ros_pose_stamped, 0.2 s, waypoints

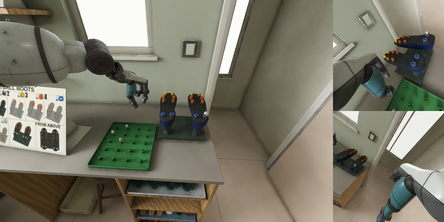R 468 -433 470, 0 0 -100, 100 0 0, 119, tips 21 -14 152, 30 130 154, 6 130 155. L 748 156 195, 4 -1 -100, -83 56 -4, 16, tips 22 -32 153, 23 -84 155, 9 -54 93. Base. Head 3 36. Camera 243 5 514, 81 4 -59, 5 -100 0
right_pose: {position: {x: 0.4684, y: -0.4326, z: 0.4697}, orientation: {x: 0.707, y: 0.707, z: 0.001, w: 0.002}}
right_gripper: {position: 0.1190}
right_thumb: {thumb_x: 0.0213, thumb_y: -0.0136, thumb_z: 0.1519}
right_index: {index_x: 0.0299, index_y: 0.1296, index_z: 0.1536}
right_middle: {middle_x: 0.0057, middle_y: 0.1303, middle_z: 0.1545}
left_pose: {position: {x: 0.7479, y: 0.1562, z: 0.1955}, orientation: {x: -0.468, y: 0.884, z: -0.012, w: 0.016}}
left_gripper: {position: 0.0161}
left_thumb: {thumb_x: 0.0216, thumb_y: -0.0324, thumb_z: 0.1532}
left_index: {index_x: 0.0230, index_y: -0.0836, index_z: 0.1550}
left_middle: {middle_x: 0.0089, middle_y: -0.0543, middle_z: 0.0930}
base: {forward: 0.0000, left: 0.0000, turn_left: 0.000}
head: {pan: 0.053, tilt: 0.628}

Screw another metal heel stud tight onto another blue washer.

right_pose: {position: {x: 0.4688, y: -0.4329, z: 0.4693}, orientation: {x: 0.707, y: 0.707, z: 0.000, w: 0.000}}
right_thumb: {thumb_x: 0.0212, thumb_y: -0.0135, thumb_z: 0.1519}
right_index: {index_x: 0.0300, index_y: 0.1295, index_z: 0.1536}
left_pose: {position: {x: 0.7578, y: 0.2230, z: 0.1207}, orientation: {x: -0.315, y: 0.949, z: -0.008, w: 0.006}}
left_gripper: {position: 0.0160}
left_thumb: {thumb_x: 0.0217, thumb_y: -0.0324, thumb_z: 0.1532}
left_index: {index_x: 0.0229, index_y: -0.0834, index_z: 0.1543}
left_middle: {middle_x: 0.0089, middle_y: -0.0543, middle_z: 0.0931}
base: {forward: 0.0001, left: -0.0004, turn_left: 0.000}
head: {pan: 0.057, tilt: 0.628}
